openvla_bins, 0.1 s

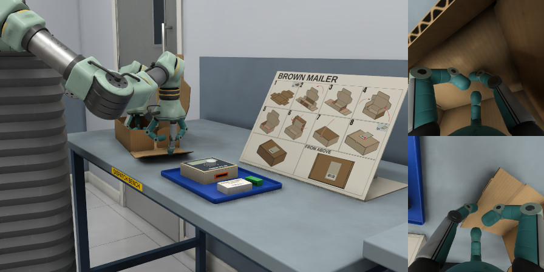R -102 36 1247, -1 97 25, -37 -24 90, 12, tips 0 -4 149, 16 10 108, -16 9 108. L -237 6 1558, 4 99 12, -35 -9 93, 14, tips 0 -7 141, 17 -9 108, -17 -10 109. Base. Camera 1125, 0 -98 -20

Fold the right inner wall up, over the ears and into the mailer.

127 123 130 128 128 128 28 128 129 127 128 128 128 128 128 128 128 128 128 128 128 128 61 128 128 128 128 128 128 128 128 128 128 128 128
